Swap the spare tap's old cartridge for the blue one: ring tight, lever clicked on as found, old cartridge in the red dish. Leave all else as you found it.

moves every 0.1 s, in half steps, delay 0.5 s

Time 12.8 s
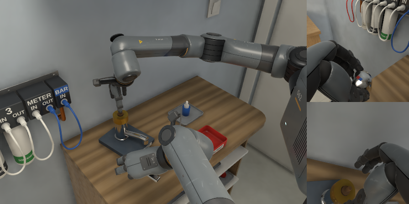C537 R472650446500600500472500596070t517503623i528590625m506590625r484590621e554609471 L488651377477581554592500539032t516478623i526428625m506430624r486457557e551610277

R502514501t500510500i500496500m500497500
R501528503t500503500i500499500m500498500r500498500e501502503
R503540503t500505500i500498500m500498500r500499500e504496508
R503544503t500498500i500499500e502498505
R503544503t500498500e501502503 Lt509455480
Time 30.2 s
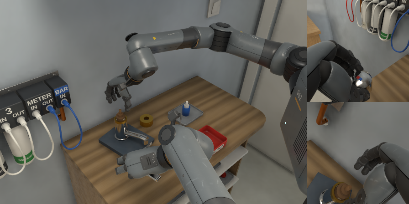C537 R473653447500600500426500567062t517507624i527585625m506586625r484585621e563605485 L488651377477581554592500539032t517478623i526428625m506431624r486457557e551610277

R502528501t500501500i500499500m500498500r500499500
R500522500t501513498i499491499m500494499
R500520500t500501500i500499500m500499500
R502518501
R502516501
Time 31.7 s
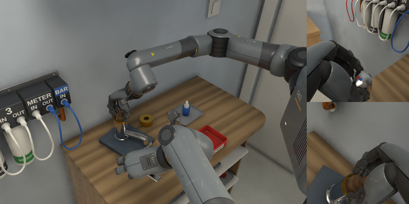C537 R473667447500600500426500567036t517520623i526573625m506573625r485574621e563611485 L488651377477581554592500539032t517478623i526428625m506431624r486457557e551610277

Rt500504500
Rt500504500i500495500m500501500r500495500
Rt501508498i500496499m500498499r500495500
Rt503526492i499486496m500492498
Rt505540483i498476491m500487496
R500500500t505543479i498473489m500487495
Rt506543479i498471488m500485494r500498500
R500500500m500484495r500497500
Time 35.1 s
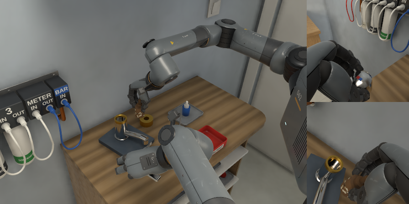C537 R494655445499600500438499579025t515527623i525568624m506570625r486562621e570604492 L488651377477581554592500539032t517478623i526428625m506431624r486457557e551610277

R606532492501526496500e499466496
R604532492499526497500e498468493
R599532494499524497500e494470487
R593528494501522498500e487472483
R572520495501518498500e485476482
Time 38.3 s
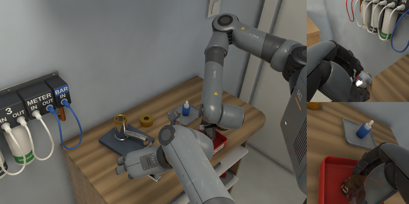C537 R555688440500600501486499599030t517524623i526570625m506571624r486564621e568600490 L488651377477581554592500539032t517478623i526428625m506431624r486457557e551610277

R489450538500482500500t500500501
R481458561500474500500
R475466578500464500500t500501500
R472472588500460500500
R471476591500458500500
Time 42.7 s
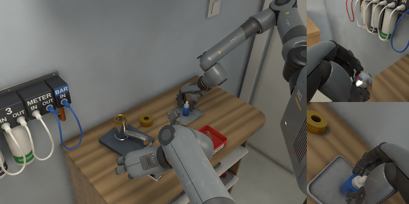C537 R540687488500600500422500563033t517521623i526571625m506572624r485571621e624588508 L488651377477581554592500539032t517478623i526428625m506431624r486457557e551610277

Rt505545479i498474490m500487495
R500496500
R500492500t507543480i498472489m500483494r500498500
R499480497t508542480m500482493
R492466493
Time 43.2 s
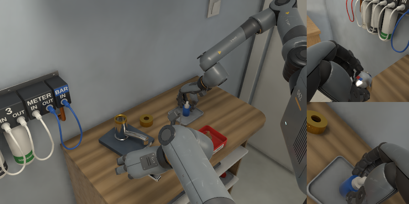C537 R540687487500600500422500563030t517522623i526569625m506568625r486564621e624588508 L488651377477581554592500539032t517478623i526428625m506431624r486457557e551610277

R474456483
R455452472
R432454459e432492500
R418456450500502500500
R412458448t510542479 Lt505456481
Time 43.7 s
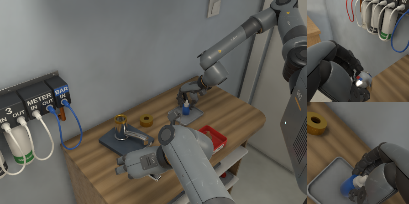C537 R540686487500600500422500563025t514527623i525568625m506570625r486563621e625587507 L488651377477581554592500539032t517478623i526428625m506431624r486457557e551610277

R415462447500502500500
R413458447
R415458447500502500500 L502498501
R415460447
R413460447499502502500e416490454
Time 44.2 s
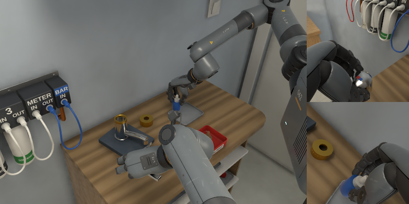C537 R526673479500600500423500563025t514527623i525568625m506570625r486562621e613585507 L488651377477581554592500539032t517478623i526428625m506431624r486457557e551610277

R415464447499502502500
R415466447499502502500
R415478447 Lt508456481
R420488451499502502500
R440496465
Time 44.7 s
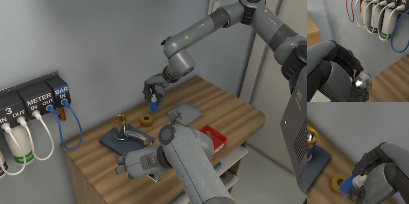C537 R502662464501600500424500565025t517527623i525569625m506569625r486562621e588584500 L488651377477581554592500539032t515478623i526429625m506431624r486457557e551610277

R462498476
R482498490
hold
hold
hold
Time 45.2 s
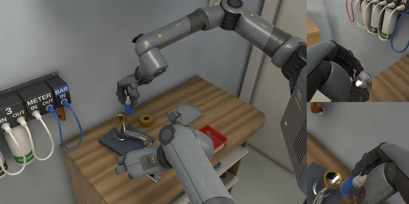C537 R479655450500600500425500566025t517527623i525569625m506569625r486562621e567584485 L488651377477581554592500539032t516478623i526429625m506431624r486457557e551610277

R501508498
R501514496
R501518496
R501520498
R501522498
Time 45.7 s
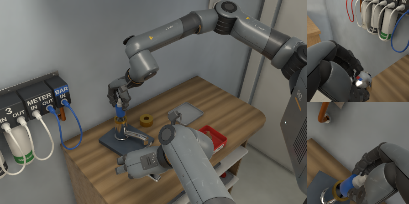C537 R473655447500600500425500567025t517527623i525569625m506569625r486562621e563586481 L488651377477581554592500539032t516478623i526429625m506431624r486457557e551610277

R500524500
R500528500503500499500
R500540500
R500552500501500498500t506542479m500484494
R500564500
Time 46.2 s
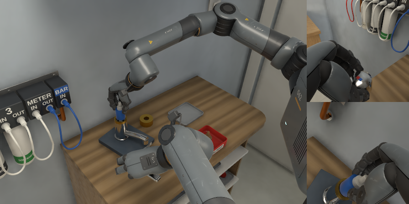C537 R473659446500600500425500567025t517527623i525569625m506569625r486562621e563587481 L488651377477581554592500539032t516478623i526429625m506431624r486457557e551610277

R502562494
R504540495
hold
R503524497
R503510497 L496502501
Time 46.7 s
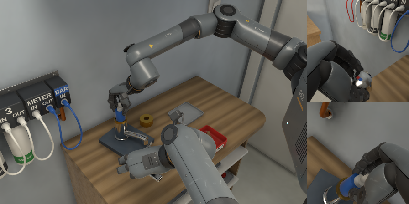C537 R473661447498600501426498567025t515529622i526569625m506571625r486562621e562589480 L489650377477581554592500539032t516478623i526429625m506431624r486457557e551610277

R503498497
R504496495
R505496498 L502498501
hold
L502498501
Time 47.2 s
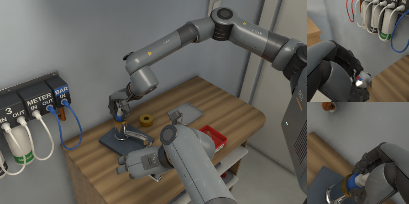C537 R473667446498600501426498567025t514529622i526569625m506571624r486562621e561591480 L489650377477581554592500539032t516478623i526429625m506431624r486457557e551610277

Rt506532487i498478493m500486496
R503496497t502512497i499492498m500495499
R501498498t500499500i500501500m500501500r500501500 Lt508455481
R501498498499502497500i500501500r500502500
Rt500499500i500502500m500502500r500503500
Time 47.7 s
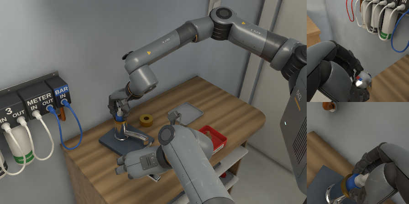C537 R473667447499600501426499567025t514529622i526569625m506571625r486562621e561590480 L488651377477581554592500539032t516478623i526429625m506431624r486457557e551610277

Rt500499500i500502500m500502500r500503500
R501498498500498500500t501494500i500504500m500504500r499507500
R502492501t502493500m500504499r499509500
R501486503t502495501i500502500m500502500
R501478503i500499500m500499500
R501474503497500501500m500497500
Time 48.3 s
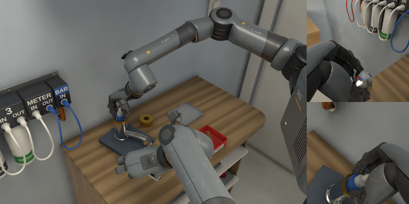C537 R473666446500600501426500567030t514526622i526572625m506574625r486564621e561590480 L488651377477581554592500539032t517479623i526429625m506431624r486457557e551610277

R501476503m500497500r500501500
R501482503t501500500
Rm500499500
hold
R499500497 L501500498
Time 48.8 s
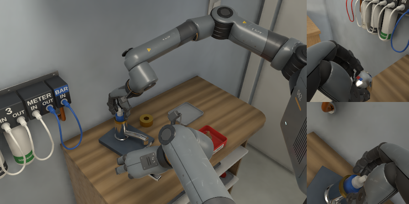C537 R473664447500600501426500567041t516519623i526575625m506577625r485573621e561589480 L488651377477581554592500539032t517479623i526429625m506431624r486457557e551610277

hold
Rt500502500i500496500m500497500r500497500
Rt500505500i499494500m500495500r500495500 L500498500
R501500503i499494500m500495500
Rt500504500i500495500m500495500r500495500
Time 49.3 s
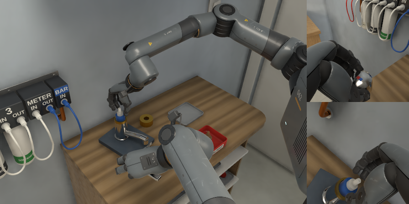C537 R473660447500600500426500567039t517519623i526574625m506575625r485574621e563588481 L488651377477581554592500539032t517479623i526429625m506431624r486457557e551610277

Rt500504500m500496500r500496500
Rt500504500m500497500
Ri500497499
Rt501510498i499493498m500496499
Rt500501500i500499500m500499500
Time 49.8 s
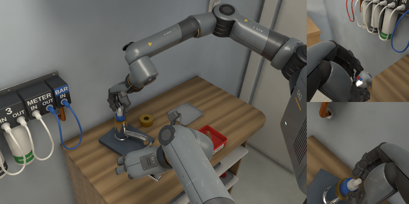C537 R473660447500600500426500567030t517523623i526569625m506570625r485570621e562588481 L488651377477581554592500539032t517479623i526429625m506431624r486457557e551610277

R500502500i500503501m500501500
R500506500
R502510501m500501500
R503512499
R501510498
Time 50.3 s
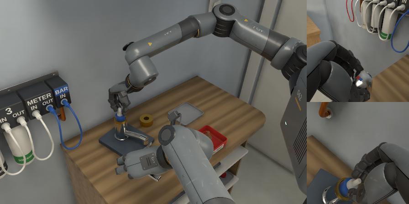C537 R473660447500600500426500567018t517529623i525563624m506565625r486566621e563588481 L488651377477581554592500539032t517479623i526429625m506431624r486457557e551610277

R500510500
R500512500
R501512498i500499499
R503512499
R501516498
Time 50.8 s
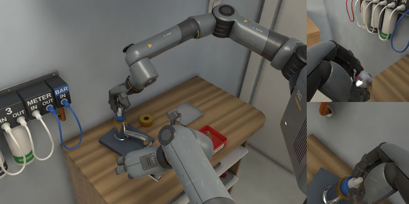C537 R473661447500600500426500567021t517528623i525566625m506566625r486566621e562589481 L488651377477581554592500539032t517479623i526429625m506431624r486457557e551610277

R501518498m500500501
R501522496
R501526496t500504499m500501501r500495500
R503528499t500507499i500498500
R503530499
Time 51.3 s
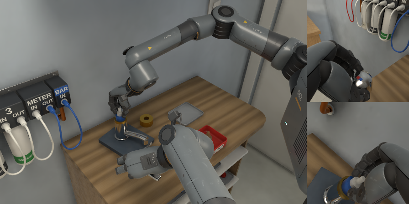C537 R473663447499600500426499567021t517528623i525566624m506566624r486566621e562589481 L488651377477581554592500539032t517479623i526429625m506431624r486457557e551610277

R503534499r500499500
R501538498m500500501
R500542500
hold
hold
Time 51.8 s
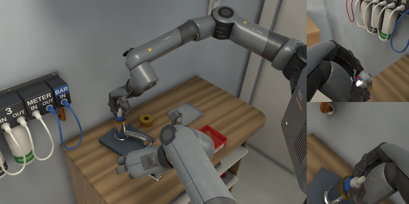C537 R473664447498600500426499567020t517529623i525565624m506565623r486563621e562590480 L488650377477581554592500539032t517479623i526429625m506431624r486457557e551610277

hold
R501520498t500503499i500499500m500500501
R501502498t500501500i500500501m500499500
R499500497t500498500i500501500m500501500r500501500
R500500500499502497500t500498500i500502500m500502500r500502500
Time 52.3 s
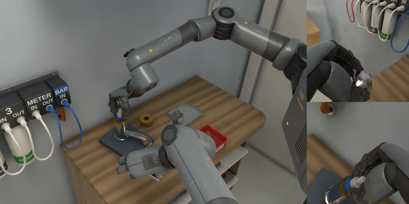C537 R473665447497600500426498567020t516529624i525565624m506565622r486562621e561590480 L489650377477581554592500539032t517479623i526429625m506431624r486457557e551610277

Rt500497500i500503500m500503500r500503500
R502498501500498500500t500497500i500504500m500503500r500504500
R499490502500498500500t500490500i501510500m500510501r499512500 L499500502
R501478503t501486500i501515500m500516502r499513500
R506462506500498500500t501483500i502517500m500519502r498517500
R514454513500496500500t500487500r499514500
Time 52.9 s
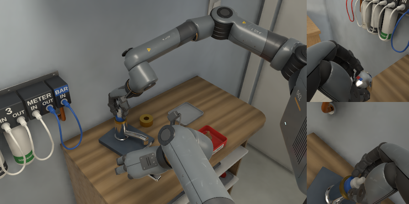C537 R473664447500600500426500567022t516528624i525566624m506566622r486562621e561590480 L488651377477581554592500539032t517479623i526429625m506431624r486457557e551610277

R529464531500492500500m500505500r499510500e538474532 Lt506455480m500521490
R545484547500488500500
R554514557500484500500m500499500
R556542559500480500500
R553568554498480499500
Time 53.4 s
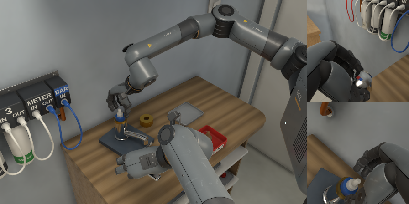C537 R473660447500600500425500566054t517513624i527582625m506584624r485578621e563588481 L488651377477581554592500539032t517479623i526429625m506431624r486457557e551610277

R547580548498480499500 L501500498
R543580542500480500500
R539574539500482500500
R529556531500488500500
R518536521500492500500
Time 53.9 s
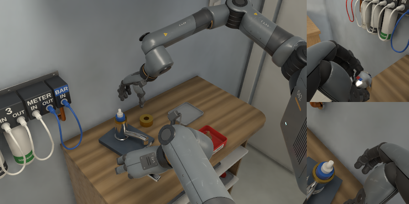C537 R485659460499600500417499556066t516505624i527588624m506588625r484588621e577585494 L488651377477581554592500539032t516478623i526429625m506431624r486457557e551610277

R509518510
hold
hold
hold
hold
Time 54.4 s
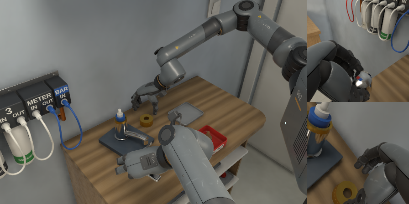C537 R496679471500600500409500542066t516505624i527588624m506588625r484588621e588591502 L488651377477581554592500539032t516478623i526429625m506431624r486457557e551610277

hold
R500508500t500502500i500498500m500499500r500498500
R500520500t501508500i500494500m500498500
R499534502t500503500i500498500m500499500r500499500
R499540502t500499500i500501500e483510494
R500540500
R500534500
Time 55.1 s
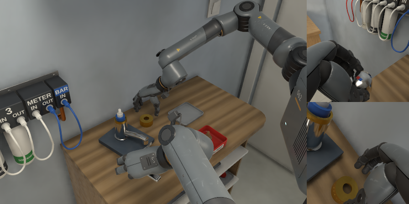C537 R497681472500600500408500540066t516505624i527588624m506588625r484588621e589592502 L488651377477581554592500539032t516478623i526429625m506431624r486457557e551610277

R502526501
R500514500
R500506500
hold
hold
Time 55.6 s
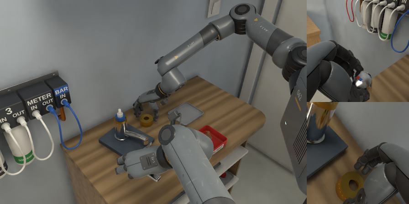C537 R497689473500600500408500540061t517508624i527586624m506587625r484587621e585594501 L488651377477581554592500539032t516478623i526429625m506431624r486457557e551610277

Rt500505500i499494500m500494500r500494500
Rt500511500i499488500m500489500r501489500
Rt500511500i499488500m500488500r501488500
Rt500499500i500501500m500501500r500495500
Rt501518498i500493499m500498499
Rt503537491i499483497m500492497
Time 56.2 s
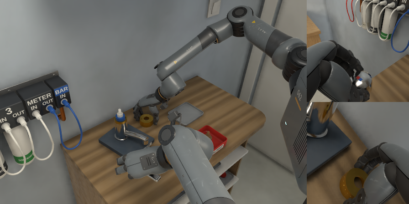C537 R497694472500600500408500540063t517507624i527586624m506587625r484587621e584596501 L488651377477581554592500539032t516478623i526429625m506431624r486457557e551610277

Rt505547484i498474494m500486496
R500500500m500485496
R500498500t507546483i497469492m500480495r500496500
R500496500
R500486500
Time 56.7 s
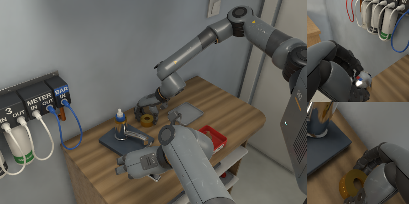C537 R497694472500600500408500540051t516513624i527579625m506581625r485576621e584596501 L488651377477581554592500539032t516478623i526429625m506431624r486457557e551610277

R499472497
R494454492500498500500t508543485i498472493m500482496 Lt508455480
R487434487500494500500t508541486i498473493
R479420480500492500500t507539487i498474494m500483496
R471414473500490500500t506538488
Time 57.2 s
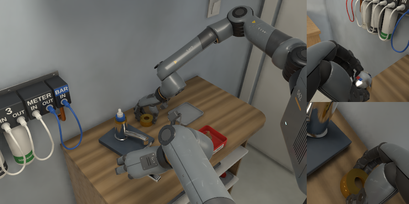C537 R497694473500600500408500540048t514516624i527579625m506582625r485573621e584596501 L488651377477581554592500539032t516478623i526429625m506431624r486457557e551610277

R467414472500488500500i498475494
R464410469500486500500t506537489m500484497
R461414465500486500500i498475495e484474484
R459424460500486500500
R455442459500488500500
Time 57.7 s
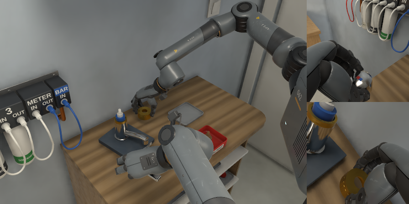C537 R494680470500600500407500537048t516516624i527579625m506581625r485572621e587591501 L488651377477581554592500539032t517478623i526429625m506431624r486457557e551610277

R450462455500488500500
R455480459499490502500t504536489i498476494m500485496
R466492469499492502500
R481498483
Rt505538489i498476495
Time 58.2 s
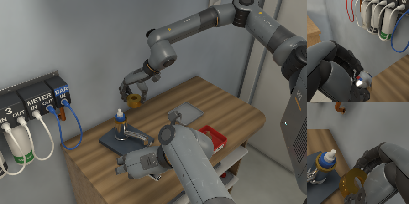C537 R484657461500600500403500525048t517516624i527580625m506581625r485572621e583585498 L488651377477581554592500539032t517478623i526429625m506431624r486457557e551610277

L502498501
R502498501
hold
R500500494
R498504482
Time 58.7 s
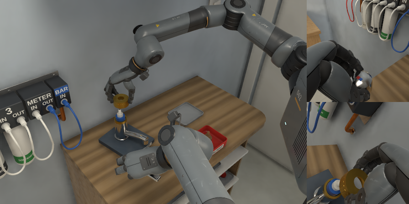C537 R474652452500600500401500517048t517515624i526579625m506581625r485572621e574586492 L488651377477581554592500539032t517478623i526429625m506431624r486457557e551610277

R498516476
R497532478
R499542485
R500544494
R500536500
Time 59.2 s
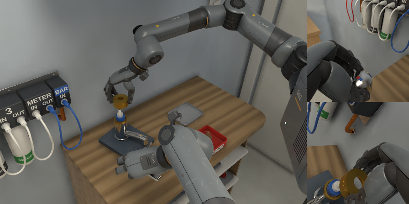C537 R474652452500600500402500517048t517515624i526579625m506581625r485572621e574586492 L488651377477581554592500539032t517478623i526429625m506431624r486457557e551610277

R502528501
R502518501
R500512500
R500508500500508500500
R500504500500524500500
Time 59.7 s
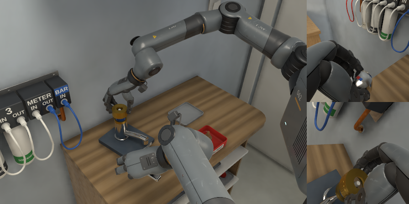C537 R473661447500600500402500517048t517515624i526579625m506581625r485572621e570589489 L488651377477581554592500539032t517478623i526429625m506431624r486457557e551610277

R498504499501538498500
R500504500501548498500
R500504500501554498500
R500504500501556498500e468492459
R501504498501544498500
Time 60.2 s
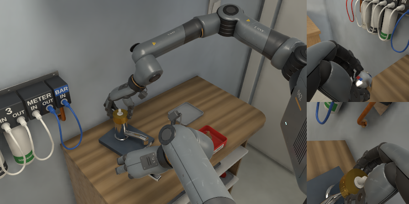C537 R473666447500600499402500520048t517515624i526579625m506580625r485572621e569591489 L488651377477581554592500539032t517478623i526429625m506431624r486457557e551610277

R502504501
R502504501500506500500
hold
hold
hold
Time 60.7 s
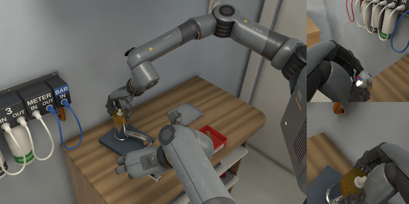C537 R473666447500600499417500555048t516515624i526579625m506580625r485572621e562589481 L488651377477581554592500539032t517478623i526429625m506431624r486457557e551610277

R503502499t503520497i499488499m500492499
R501498498t501500500i500499500m500499500
Rt500499500i500501500m500501500r500501500
Rt500499500i500501500m500501500r500502500
Rt500499500i500502500m500502500r500503500
R503500499t500498500i500502500m500502500r500504500
R513504494t500491499i501508499m500508499r499512500
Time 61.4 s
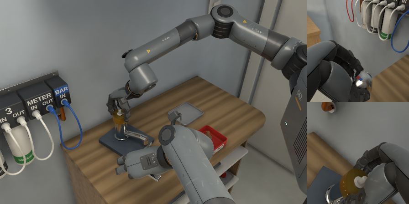C537 R473666447499600500426500567049t516515624i527580625m506581625r485572621e561588479 L488651377477581554592500539032t517478623i526429625m506431624r486457557e551610277

R525508494i501511499m500511499r499513500
R540506507t501495500i501509500m500509499r499509500
R550502521501500498500t501500500m500505499
R556500515i500497501m500499501
R556500496i499493501m500495501
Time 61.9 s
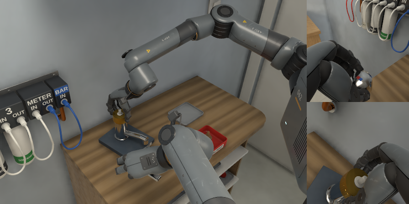C537 R473666446499600500426500567056t516511624i527583625m506585625r485576621e561588479 L488651377477581554592500539032t517478623i526429625m506431624r486457557e551610277

R547500470i499490501m500493500
R531500447i499488501m500494500
R506500434i499488501m500497500 Lt506455480
R481500428i499492501 L498502493
R462504438
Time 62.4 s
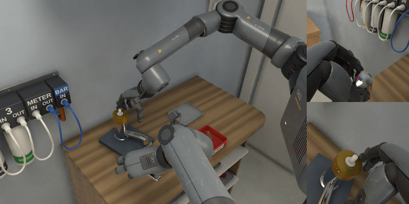C537 R484667449500600500426500567076t517505623i529600623m506594624r484587621e566586485 L488651377477581554592500539032t517478623i526429625m506431624r486457557e551610277

R458504451i500503500
R450506462i500503500m500508501 L496500505
R447506471i500502500m500510501
R445504487m500509501 L498500506
R444506504m500502500r499506500
